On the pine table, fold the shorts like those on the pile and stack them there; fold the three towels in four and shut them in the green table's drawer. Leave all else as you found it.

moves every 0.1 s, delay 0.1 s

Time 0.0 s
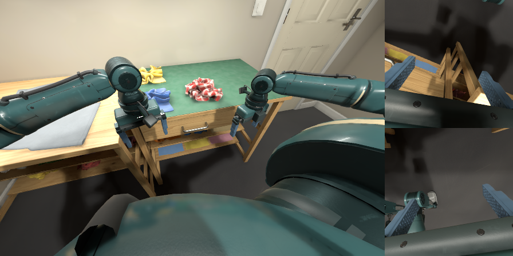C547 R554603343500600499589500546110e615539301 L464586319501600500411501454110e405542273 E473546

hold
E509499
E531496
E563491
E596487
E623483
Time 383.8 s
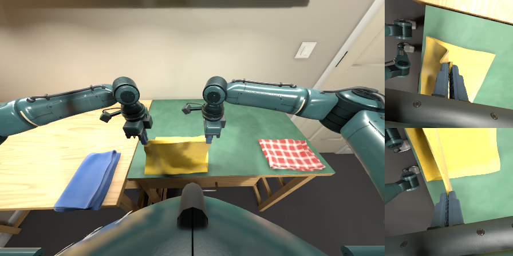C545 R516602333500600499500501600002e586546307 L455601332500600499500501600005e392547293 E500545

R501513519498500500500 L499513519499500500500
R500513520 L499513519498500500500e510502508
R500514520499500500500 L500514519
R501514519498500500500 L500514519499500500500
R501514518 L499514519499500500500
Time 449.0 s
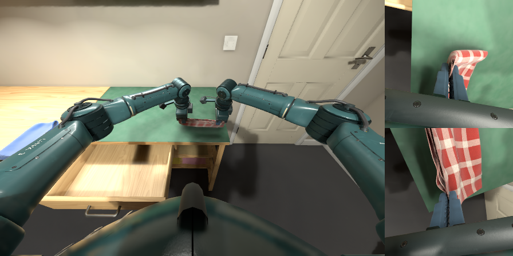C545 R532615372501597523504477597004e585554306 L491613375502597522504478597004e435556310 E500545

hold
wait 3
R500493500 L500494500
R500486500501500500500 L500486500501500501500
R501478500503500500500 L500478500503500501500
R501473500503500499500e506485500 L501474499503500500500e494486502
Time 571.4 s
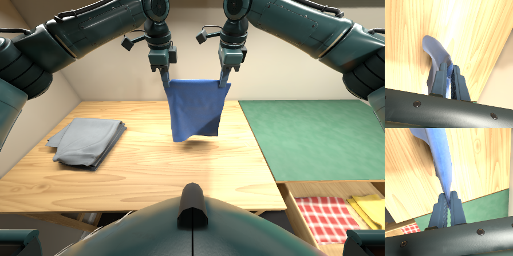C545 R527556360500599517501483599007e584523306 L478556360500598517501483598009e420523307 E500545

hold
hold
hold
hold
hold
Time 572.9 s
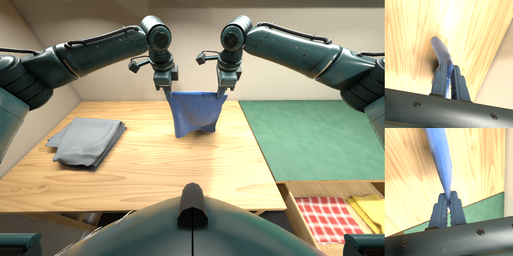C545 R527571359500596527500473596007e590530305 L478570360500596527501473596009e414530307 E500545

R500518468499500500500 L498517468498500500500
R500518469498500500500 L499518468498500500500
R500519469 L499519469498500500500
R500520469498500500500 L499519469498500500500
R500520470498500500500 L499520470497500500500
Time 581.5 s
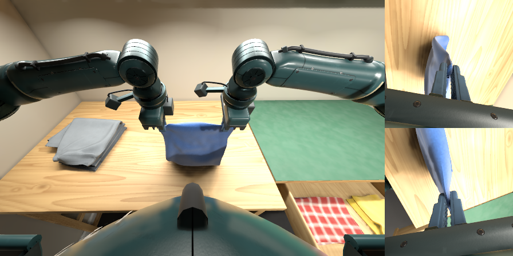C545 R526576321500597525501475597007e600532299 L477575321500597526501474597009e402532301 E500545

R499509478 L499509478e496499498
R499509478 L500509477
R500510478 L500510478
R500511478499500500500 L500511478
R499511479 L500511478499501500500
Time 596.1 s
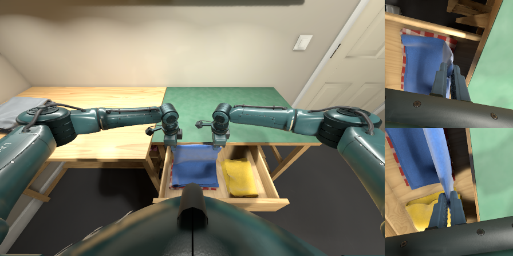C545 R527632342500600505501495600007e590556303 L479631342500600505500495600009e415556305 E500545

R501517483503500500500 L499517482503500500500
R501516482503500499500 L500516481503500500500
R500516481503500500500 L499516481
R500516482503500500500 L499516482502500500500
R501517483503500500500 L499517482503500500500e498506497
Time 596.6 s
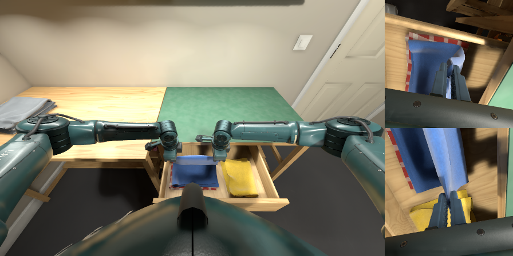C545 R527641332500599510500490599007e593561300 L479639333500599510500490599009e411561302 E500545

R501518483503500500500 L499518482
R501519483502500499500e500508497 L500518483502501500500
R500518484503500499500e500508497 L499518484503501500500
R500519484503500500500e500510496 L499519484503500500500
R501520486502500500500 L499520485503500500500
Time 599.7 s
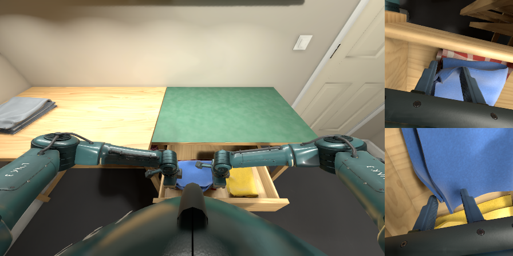C545 R528659314500600506501494600040e593571296 L479658315499600505500495600040e412571299 E500545

R500500500
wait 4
R500499501
hold
hold
hold
R500500495 L500500495
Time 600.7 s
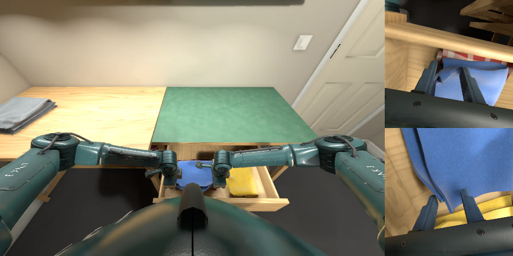C545 R528659315500600506501494600040e593571296 L479658315499600505500495600040e412571299 E500545

R499500489 L500499489
R500496486 L499496486
R501491486 L500491486
R500484491 L500484491
R500479497 L500479498e496487504
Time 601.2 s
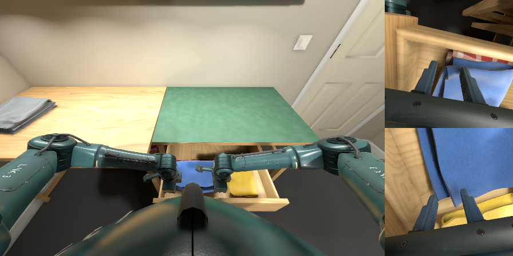C545 R528656308500600506501494600040e596570295 L479655309499600506501494600040e410570298 E500545

R500477501 L500477501
R500476502e504485504 L500476502
R499476503 L500476503
R500477503 L500477504
R500477504 L500477505
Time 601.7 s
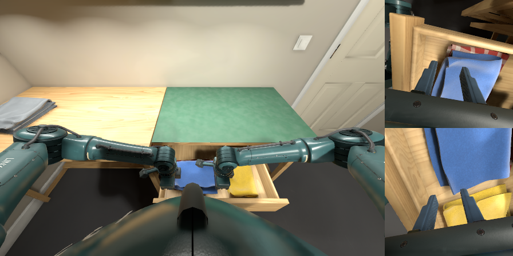C545 R527643309500600506501494600040e598563297 L479642309499600506501494600040e408563300 E500545

R500477506 L501477506
R500477507 L501477507
R500478508 L500478508
R500478509 L500478509
R500480509 L500480509
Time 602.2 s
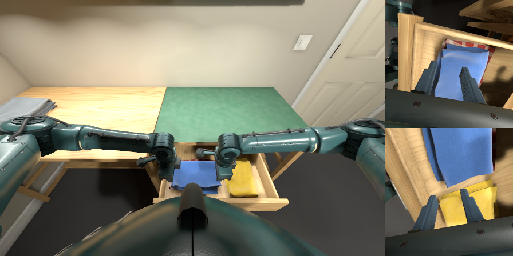C545 R527630313500600506501494600040e599556298 L479629313499600506501494600040e406557301 E500545

R500484507 L500485507
R500491504 L500491505
R500496502 L500496503
R500499501
hold
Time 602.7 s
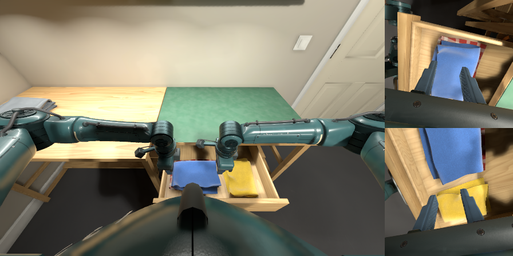C545 R528624316501600506501494600040e600554299 L479623316499600506501494600040e406554302 E500545

hold
B496500500
B485500500
B470500500
B457500499
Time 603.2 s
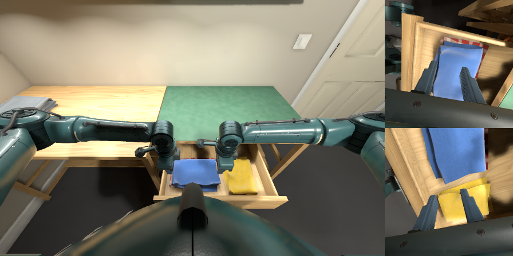C546 R528625315501600506501494600040e600554298 L479624316499600505501495600040e406554301 E500545

B448500499
B445500499
B448500500
B455500500
B467500499
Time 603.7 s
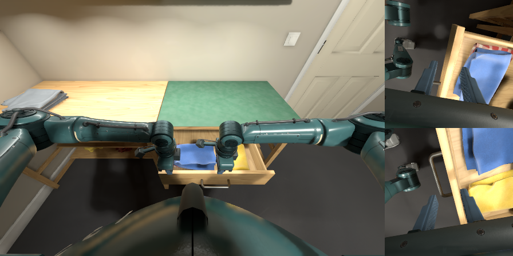C545 R528624316501600507501493600040e600554299 L479623316499600506501494600040e406554302 E500545

B482500499
hold
hold
hold
hold
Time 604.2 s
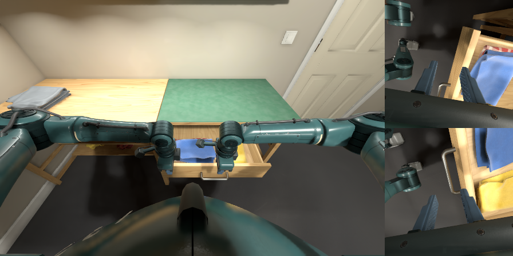C545 R528624316501600506501494600040e600554298 L479624316499600505501495600040e406554301 E500545

hold
hold
R500502499504500500497
R500505497508500500491
R500508495511500500500
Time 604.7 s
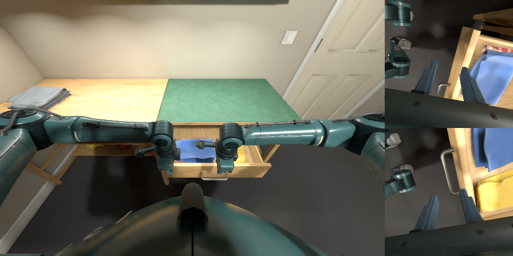C545 R528625315501599512501488599031e600555298 L479624316499600506501494600040e406554302 E500545

R500510494514500500494
R500511495516499500500
R500512496517499500494
R499512499517500500500
R499512501517500500494
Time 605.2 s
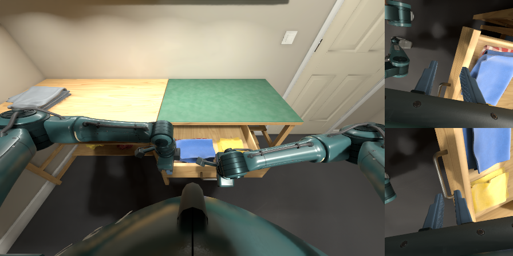C545 R527632313500591541501459591019e600562296 L479624316499600506501494600040e406554302 E500545

R500514503516500500500
R500515503516500500496e492517498
R500516504517500500500
R500517504517500499493
R500517503516500499500
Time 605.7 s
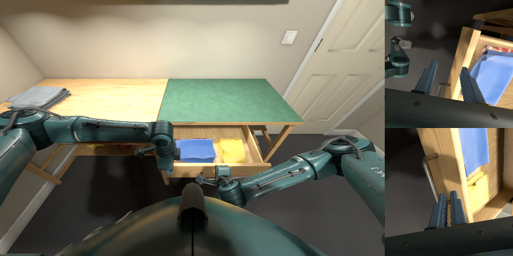C545 R527640315501574568501432574000e595573294 L479623316499600506501494600040e406554302 E500545

R500518504516500500500
R501519510516500500500
R500517515515499500500
R500513514511499500500
R500507510507500500500
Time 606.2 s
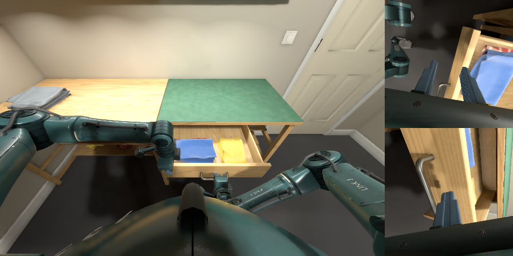C545 R527649320500552585500415552000e590582291 L479623316499600506501494600040e406554301 E500545

R500503505
R500501501
hold
hold
R500500504
R500500507e499495504
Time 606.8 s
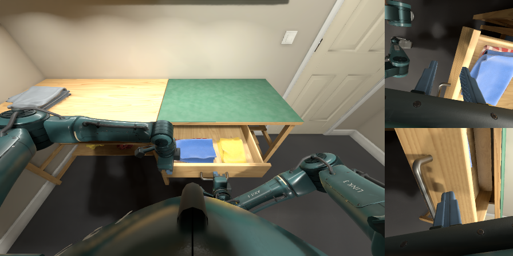C545 R527650322500550587500413550000e589583291 L479623316499600506501494600040e406554302 E500545

R501500508
R500500508
R500500509
R500500509
R500500512
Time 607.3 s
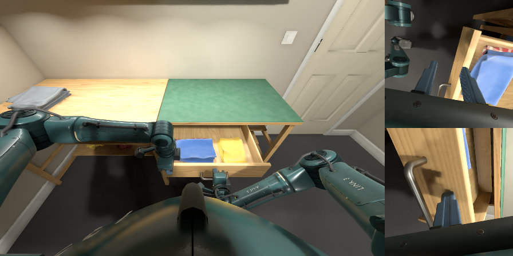C545 R527651327500550587500413550000e589581292 L479624316499600506501494600040e406554302 E500545

R500500515
R500500518
R500500520
R500500522e498492506
R501500523e497492507
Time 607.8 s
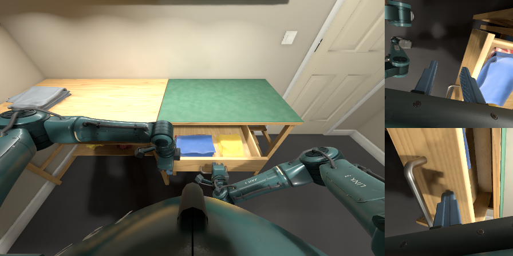C545 R527651336500550586500414550000e588579294 L479624316499600506501494600040e406554302 E500545

R501500523
R501500523500500500500
R501500523
R501500523
R501500523
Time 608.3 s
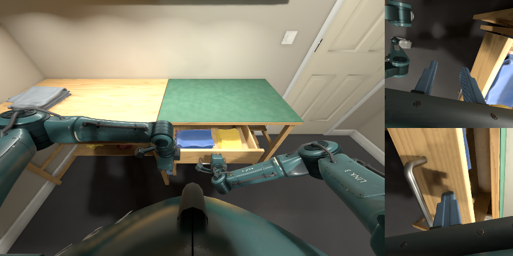C545 R528651349500550586500414550000e587576297 L479623316499600506501494600040e406554302 E500545

R501500523e494495506
R501500523e493495506
R501500523e494496504
R501499523e494497504
R501499523
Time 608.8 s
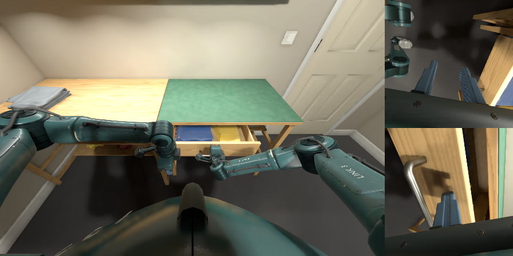C545 R528651361500551586500414551000e583574299 L479624316499600506501494600040e406554302 E500545

R501500523
R501500523
R500500522
R500500522
R500500522
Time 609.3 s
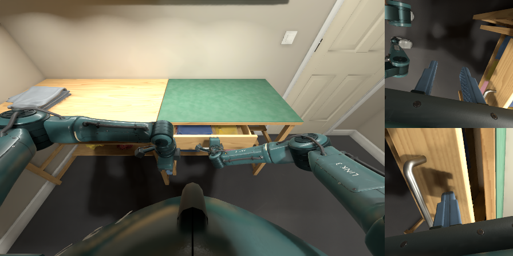C545 R528650374500550586500414550000e579574301 L479623316499600506501494600040e406554302 E500545

R500500520e489498504
R501500519e489498504
R501500518
R501500517
R500500515
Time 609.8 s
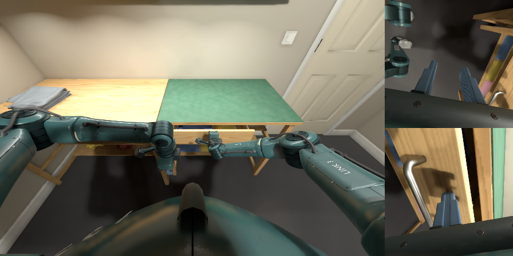C545 R528651384500550586500414550000e573574303 L479624316499600506501494600040e406554302 E500545

R500500513
R500500511
R500500510
R500500509
R500500507
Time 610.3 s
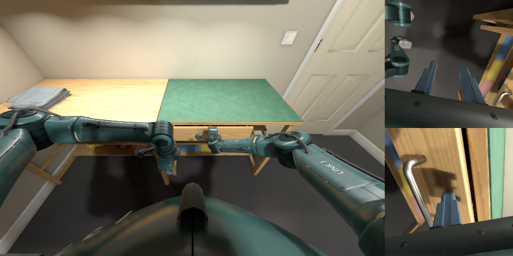C545 R528651390500550586500414550000e569575303 L479624316499600506501494600040e406554302 E500545

R500500505
R501500504
hold
hold
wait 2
R501500503
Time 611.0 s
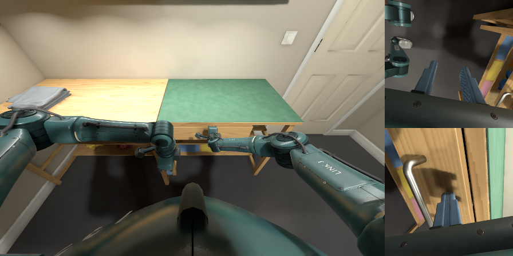C545 R528651392500550586500414550000e568575303 L479624316499600506501494600040e406554302 E500545

R501500505
R501500506501501500500
R501500506
R501500505
R501500505
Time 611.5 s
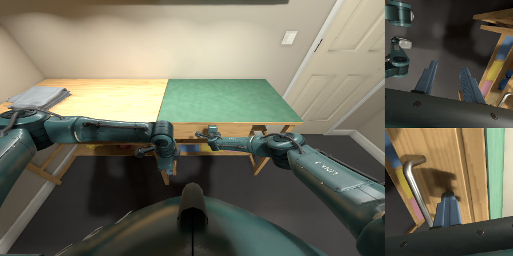C545 R528651394500550587500413550000e566576303 L479624316499600506501494600040e406554302 E500545

R501500505
R501500505
R501500505
R501500505
R501500505
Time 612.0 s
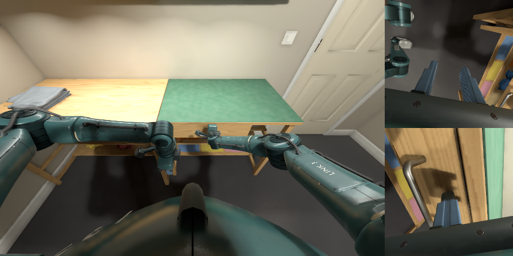C545 R528651397500550587500413550000e564576303 L479624316499600506501494600040e406554302 E500545

R501500505
R501500505
R501500506
R500501500500500500500
R501500500
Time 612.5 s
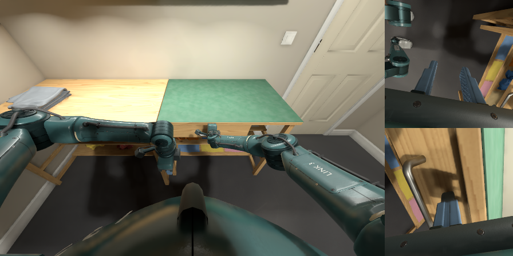C545 R528651398500550587500413550000e563576303 L479624316499600506501494600040e406554302 E500545

hold
hold
hold
hold
R500499491500500500510
R499498480500500500509
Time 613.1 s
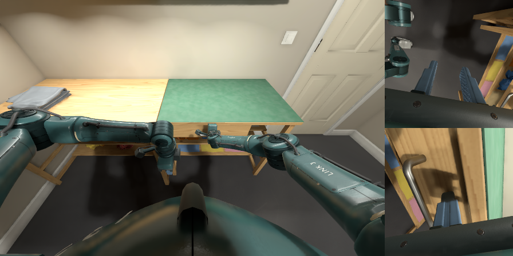C545 R528651397500550587500413550000e565576303 L479624316499600506501494600040e406554301 E500545

R499497468
R500495460500500500508
R502494456497500500500e530490498
R504493456495500500509e528486498
R510492457493500500500e530486496
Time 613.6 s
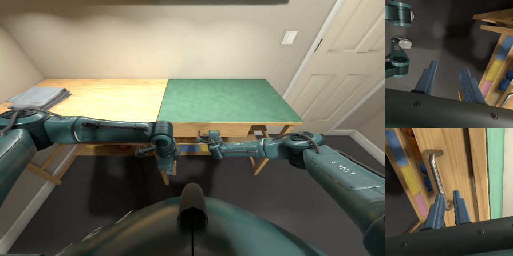C545 R528648377500552585500415552020e581571302 L479624316499600505501495600040e406554302 E500545

R515491459492500500507e531485494
R519489460492500500500
R521488461492500500507
R522488462491500500500
R522486463491500499507
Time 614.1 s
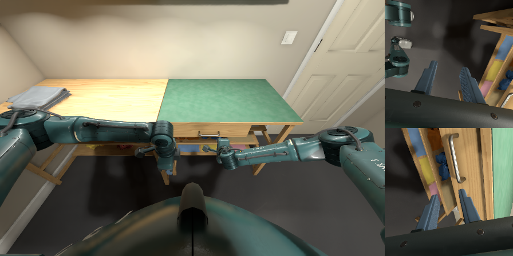C545 R538641354500564577501423564036e600562296 L479624316499600506501494600040e406554302 E500545

R521485463490500499500e526479487
R519484462488500500507e526475486
R519482462486500500500
R519480463484500500507
R518477465484500500500
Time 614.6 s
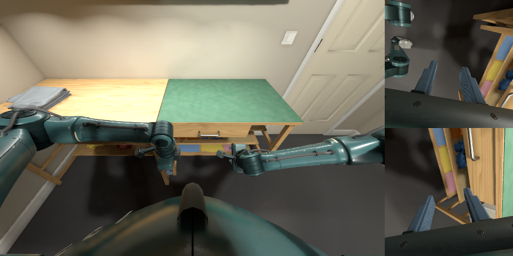C545 R549632334500579561500439579055e614550287 L479624316499600506501494600040e406554302 E500545

R516477467485500500500
R513483475488500500500
R508489485492500500500
R504495493
R501499498499500500503
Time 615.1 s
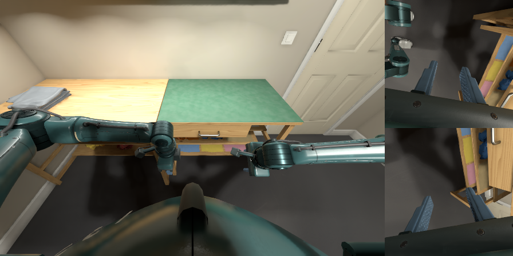C545 R556622321500590543500457590057e622542278 L479624316499600506501495600040e406554302 E500545

hold
R500500500
hold
hold
hold
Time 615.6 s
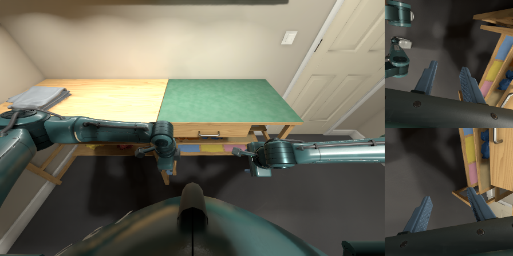C545 R556622320500591542500458591060e622542278 L479624316499600506501494600040e406554302 E500545

hold
hold
hold
hold
hold
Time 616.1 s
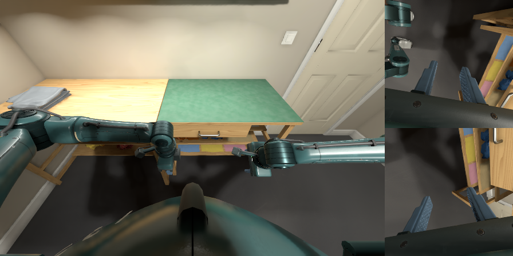C545 R556622320500591543500457591060e622542278 L479624316499600506501494600040e406554302 E500545

done
